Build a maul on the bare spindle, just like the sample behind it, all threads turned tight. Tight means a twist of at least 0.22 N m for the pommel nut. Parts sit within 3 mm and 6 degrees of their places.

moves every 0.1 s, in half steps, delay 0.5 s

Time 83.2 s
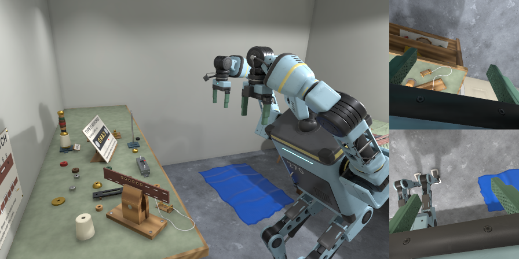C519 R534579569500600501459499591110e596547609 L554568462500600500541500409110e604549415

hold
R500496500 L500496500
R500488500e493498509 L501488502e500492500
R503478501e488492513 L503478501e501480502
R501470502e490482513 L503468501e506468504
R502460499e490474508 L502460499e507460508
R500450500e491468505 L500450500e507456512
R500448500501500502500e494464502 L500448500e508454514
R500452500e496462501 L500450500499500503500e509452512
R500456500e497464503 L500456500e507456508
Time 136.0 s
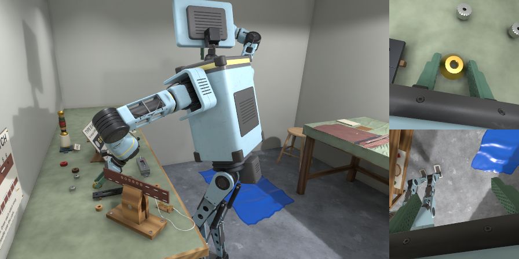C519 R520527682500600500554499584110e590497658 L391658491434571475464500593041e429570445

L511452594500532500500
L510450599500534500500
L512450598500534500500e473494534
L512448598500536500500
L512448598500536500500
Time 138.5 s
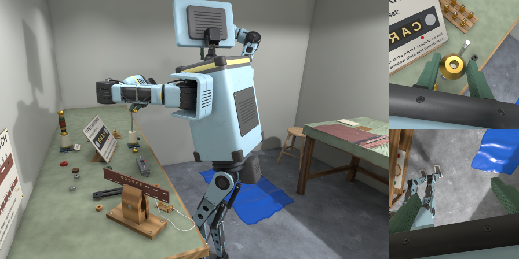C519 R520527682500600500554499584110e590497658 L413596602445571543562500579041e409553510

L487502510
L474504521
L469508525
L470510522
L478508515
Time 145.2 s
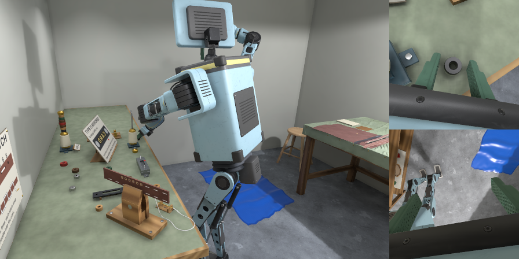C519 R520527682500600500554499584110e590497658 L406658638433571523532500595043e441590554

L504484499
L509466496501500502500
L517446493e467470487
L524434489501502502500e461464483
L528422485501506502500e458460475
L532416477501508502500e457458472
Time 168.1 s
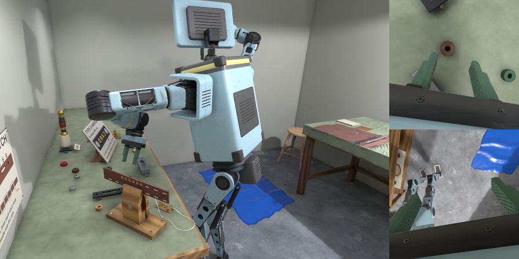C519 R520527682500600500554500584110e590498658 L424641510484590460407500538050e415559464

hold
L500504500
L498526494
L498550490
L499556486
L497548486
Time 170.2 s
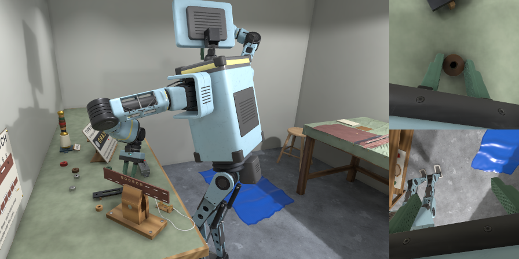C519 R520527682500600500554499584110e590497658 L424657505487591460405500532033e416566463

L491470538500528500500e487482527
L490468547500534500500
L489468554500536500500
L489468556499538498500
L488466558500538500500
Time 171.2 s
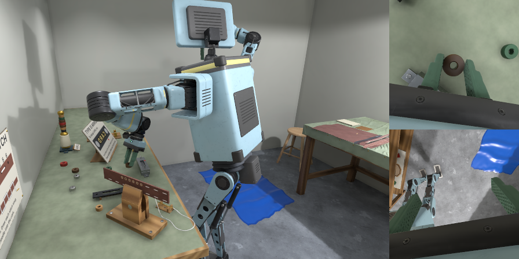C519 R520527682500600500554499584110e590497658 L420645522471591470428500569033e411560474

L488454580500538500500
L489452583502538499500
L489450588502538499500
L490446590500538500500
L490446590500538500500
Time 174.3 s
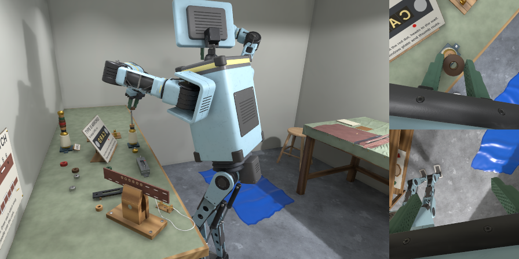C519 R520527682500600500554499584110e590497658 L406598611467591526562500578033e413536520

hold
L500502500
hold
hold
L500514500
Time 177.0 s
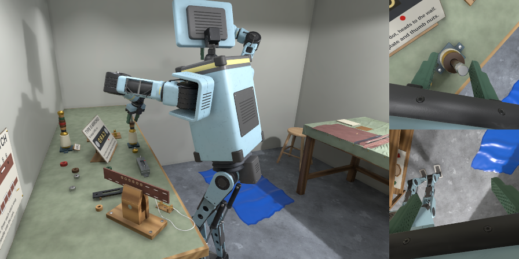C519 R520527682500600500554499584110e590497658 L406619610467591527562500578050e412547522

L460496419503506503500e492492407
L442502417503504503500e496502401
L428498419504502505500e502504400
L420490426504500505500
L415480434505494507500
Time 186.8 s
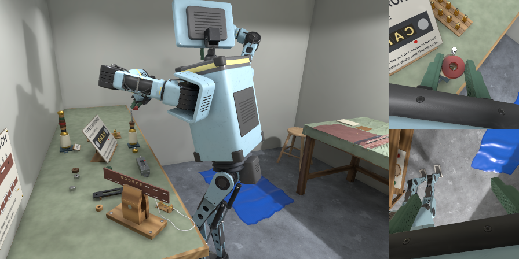C519 R520527682500600500554499584110e590497658 L412595605445571544562500578034e410539513

L480512514
L490508508
L495508504
L497512503
L498514501
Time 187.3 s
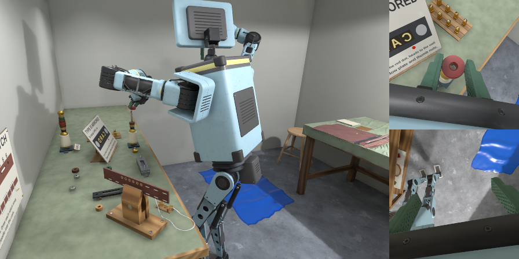C519 R520527682500600500554499584110e590497658 L406596610445571544562500578034e410541515

L500514500
hold
L500502500
hold
hold
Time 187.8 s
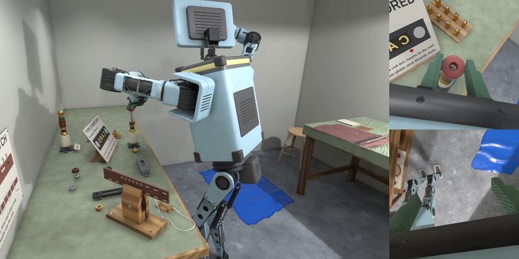C519 R520527682500600500554499584110e590497658 L404599612445571544562500578034e410543516

L500512500
L500526500
L500542500
L500552500
L500552500
L500544500
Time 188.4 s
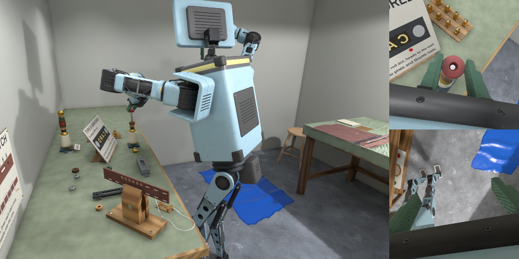C519 R520527682500600500554499584110e590497658 L404601612445571544562500578034e410544516

L502530499
L502520499
L500512500
L500506500500500500518
L500502500
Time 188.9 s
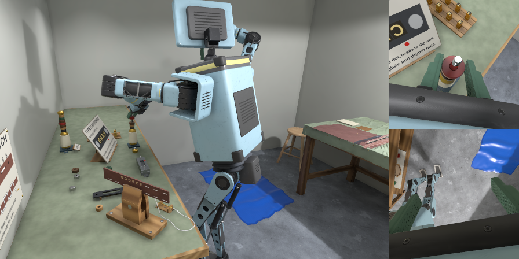C519 R520527682500600500554499584110e590497658 L404614612445571544562500578034e410551518

hold
hold
hold
hold
L505494496
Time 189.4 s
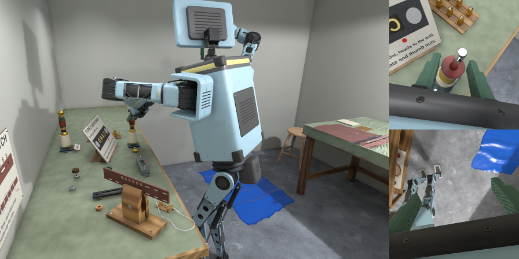C519 R520527682500600500554499584110e590497658 L405617612445571544562500578052e410553518

L510490492
L514486486
L517484478
L519482467e497482475
L516484453500500500497e494482464
L502496433499500498500e491490439
L485514411e491502416
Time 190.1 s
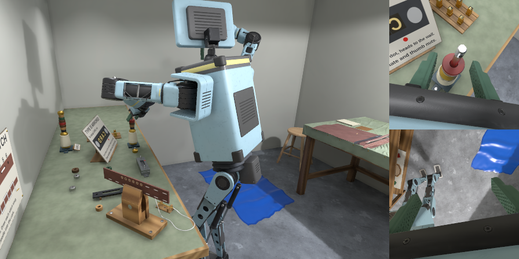C519 R520527682500600500554499584110e590497658 L406615610445571544562500578052e410552517

L466522406499500496500
L457532405497500497500
L452534405497500497500
L453532407496500495500
L454530404495498493500
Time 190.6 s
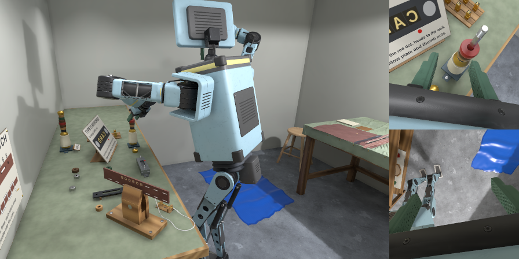C519 R520527682500600500554500584110e590497658 L408613594445571544562500578049e408549503

L454528404495498493500
L454526404496500495500e534498410
L453526402496500495500e538496416
L450524406495500493500
L445526408495500493500
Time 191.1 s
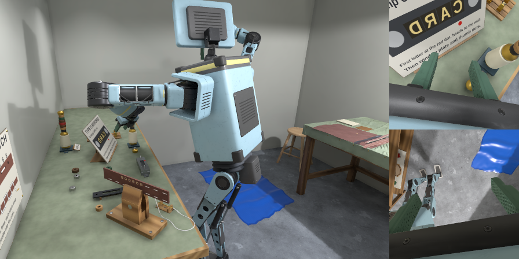C519 R520527682500600500554500584110e590497658 L395622569448575541562500579049e411552475

L441530414495500493500e535514446
L434530418496500495500
L428536425497500497500
L425538433497500497500
L430538448e496512506
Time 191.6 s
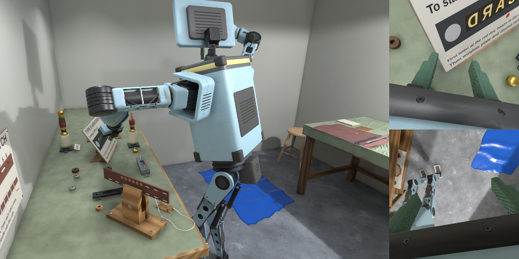C519 R520527682500600500554500584110e590497658 L381629543452579538562499579049e421553453

L441536463497502499500e492514512
L457530478e488510518
L473522491
L488514496
L497506499
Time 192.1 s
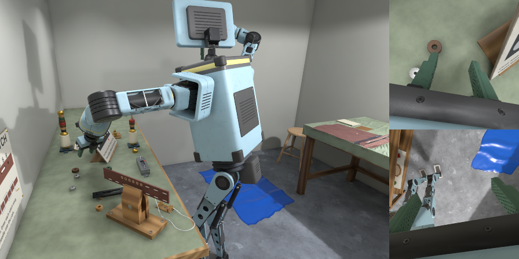C519 R520527682500600500554500584110e590497658 L362638524455582536562499579049e425556448

hold
hold
L492526507
L482550515
L481556516
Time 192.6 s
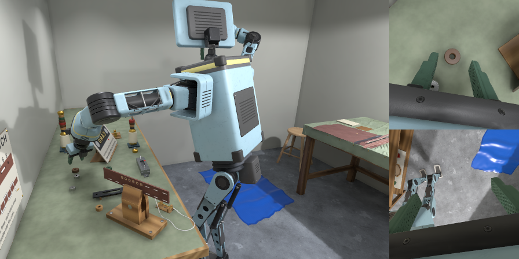C519 R520527682500600500554499584110e590497658 L356643521455582536562500578049e422557451

L484546513
L490532508
L495520504
L496510501
L498504501
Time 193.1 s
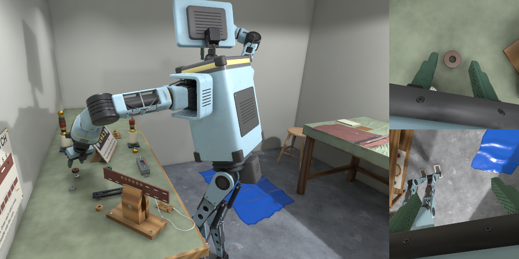C519 R520527682500600500554499584110e590497658 L353652524455582536562500578049e419561457

L500502500
L500502500500500500471
hold
hold
hold
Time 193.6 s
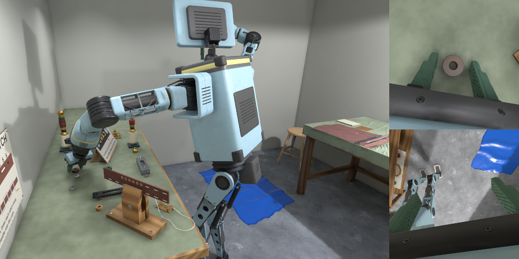C519 R520527682500600500554499584110e590497658 L351657525455582536562500578049e417563461

hold
hold
L507484502
L519468504
L535454508
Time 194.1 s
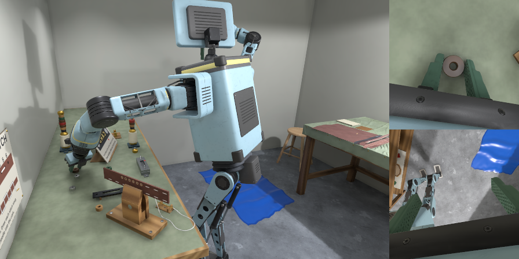C519 R520527682500600500554499584110e590497658 L351657525455582536562500578033e417563461

L553446514
L566440521
L573440528
L573440534
L570440542
L565440552
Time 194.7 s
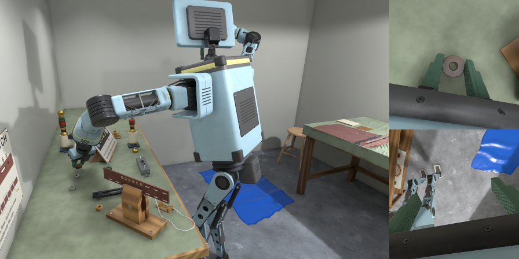C519 R520527682500600500554499584110e590497658 L359648527455582536562500578033e421560454

L558442561e485484521
L551444570e474480534
L546448574500500500500e469480546
L542450580
L539452584
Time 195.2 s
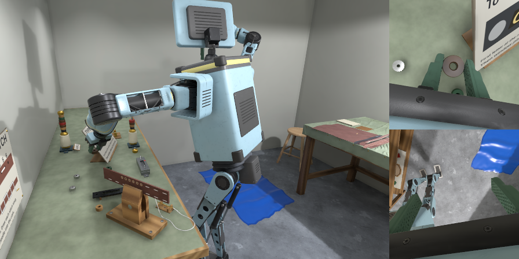C519 R520527682500600500554499584110e590497658 L378631537455582536562500578033e424557448

L539456584
L540456585
L538456586
L538456588e478472592
L540458587e484470596
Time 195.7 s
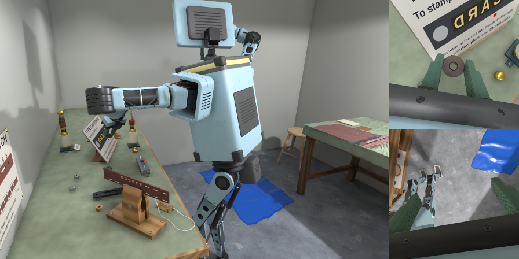C519 R520527682500600501554499584110e590497658 L390617557455582536562500578033e416552462

L540460585e489472594
L540462585e496476594
L538460586e503476591
L532468578
L525478565
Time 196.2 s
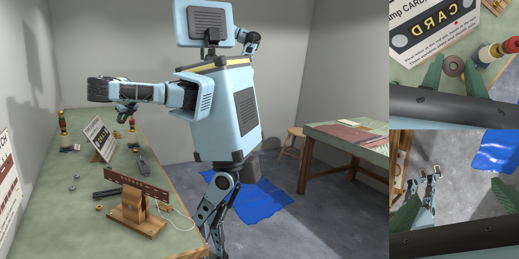C519 R520527682500600501554499584110e590497658 L402605580455582536562500578033e409545486

L512486549
L502490533
L500496517
hold
hold
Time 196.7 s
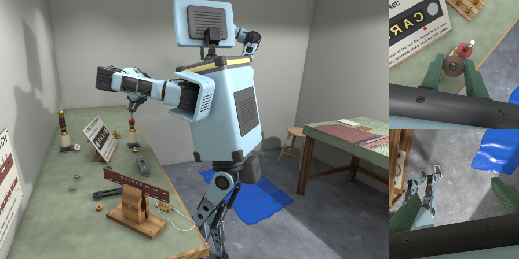C519 R520527682500600500554499584110e590497658 L411596602455582535562500578033e410540510

hold
L486502508
L474504516
L472510522
L474514521
L480512514
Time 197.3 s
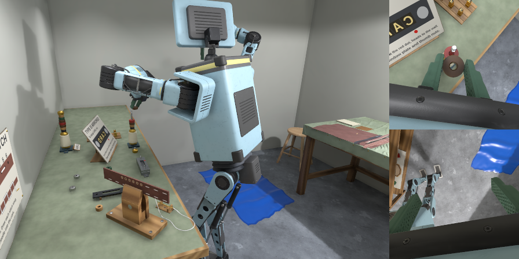C519 R520527682500600500554499584110e590497658 L412595606455582536562500578033e411539514

L488510507
L494510502
L498512501
L498512501
L501512502
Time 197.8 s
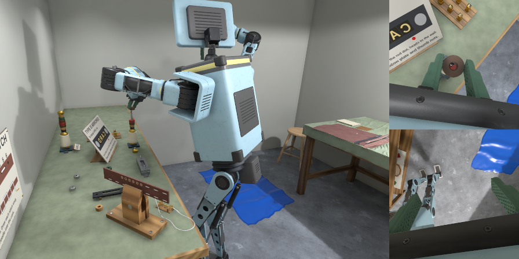C519 R520527682500600500554499584110e590497658 L405597611455582536562500578033e411542517

L501508502
L500504500
hold
hold
L502514499
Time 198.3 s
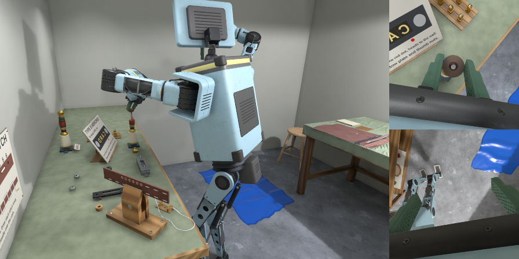C519 R520527682500600500554499584110e590497658 L404601612455582536562500578033e411543517

L502530499
L500544500
L498548501e498518507
L500540500
L500522500
L500510500
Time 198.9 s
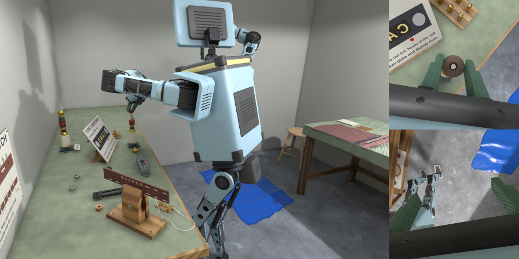C519 R520527682500600500554499584110e590497658 L404603612455582536562500578033e411546518

L500508500500500500518
L500504500
hold
hold
hold
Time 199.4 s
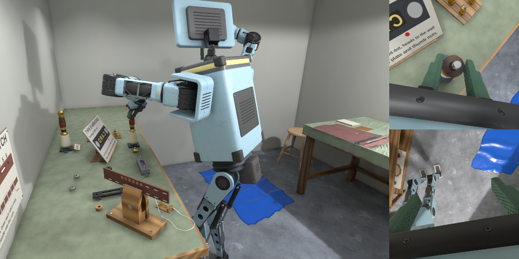C519 R520527682500600500554500584110e590497658 L404612612455582536562500578033e410549519

hold
L503496497
L508490493
L513482489
L517480483
L519480471
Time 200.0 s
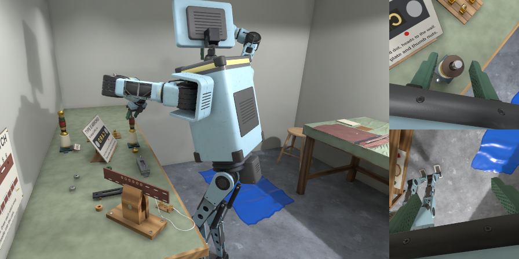C519 R520527682500600500554499584110e590497658 L404613612455582536562500578051e410550519

L518484457501500502496
L510500436503500503500
L499522419504500505500
L489540412504500505500
L482548415504500505500
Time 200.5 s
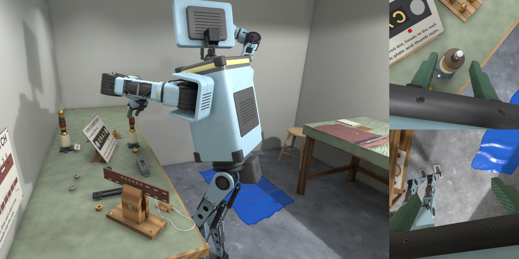C519 R520527682500600500554500584110e590497658 L408609607455582536563500578051e410547515

L479552414501500504500
L479548412501500504500
L482544408504500505500
L485542407e524518403
L487540406501500504500e530514407
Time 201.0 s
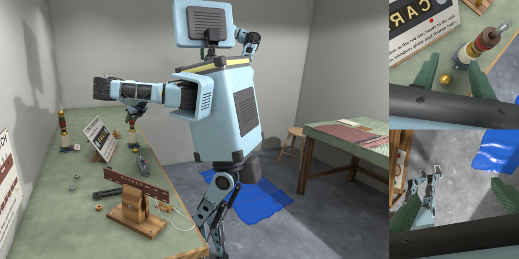C519 R520527682500600500554500584110e590497658 L407615587452578539563500578047e408551495

L487536406502500506500e538514404
L487536406503500503500
L487536406503498503500
L488538404504498505500
L490538407
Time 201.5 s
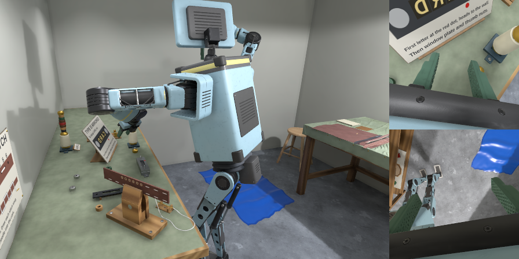C519 R520527681500600500554500584110e590497658 L402627562449576541563500578047e413557469

L490536418501502504500
L490532435501502504500
L490528457
L491522476501500502500
L494512490
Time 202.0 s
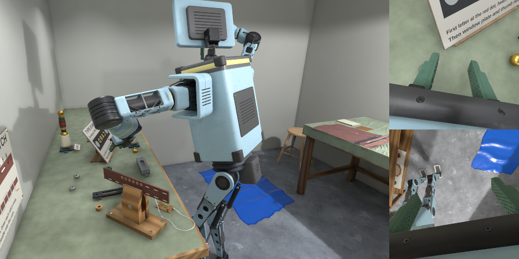C519 R520527682500600500554500584110e590497658 L399637536446572543562500578047e428561444

hold
hold
L492524512
L483550524
L481556522
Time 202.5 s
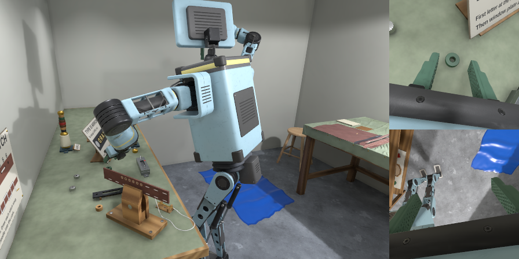C519 R520527682500600500554500584110e590497658 L396644526445571544563500578047e434561437

L482546515
L488530509e480510527
L492518507
L495508504
L498506501
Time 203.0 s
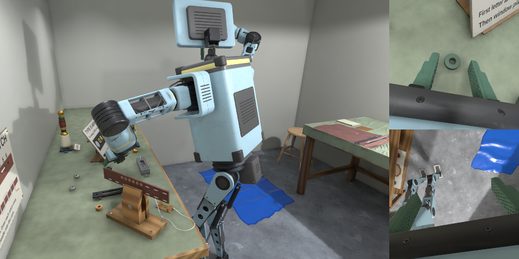C519 R520527682500600500554499584110e590497658 L394652529445571544563500578047e428565444

L498502501
hold
hold
L500500500500500500471
hold
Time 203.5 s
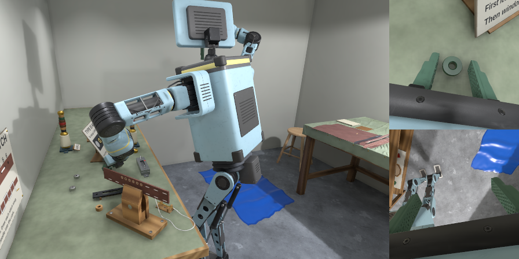C519 R520527682500600500554499584110e590497658 L392657531445571544563500578047e425566448

hold
hold
hold
hold
L503486507
L506472521
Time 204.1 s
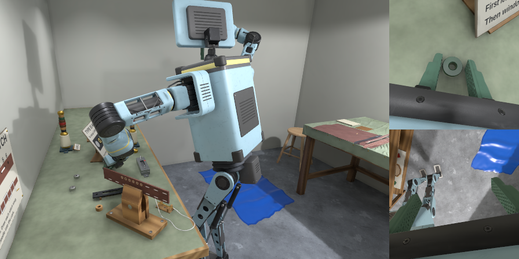C519 R520527682500600500554499584110e590497658 L392657531445571544563500578030e425567448

L511458539
L515452554
L518444568
L521442576
L521442577e464484557
L521440577
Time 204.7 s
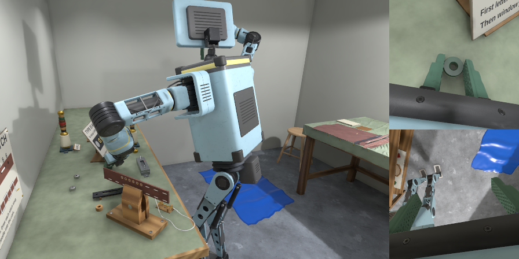C519 R520527681500600500554499584110e590497658 L393653534445571544563500578030e424565449

L521440577
L521440577
L521440577
L523438577502500499500
L523438575e481468574
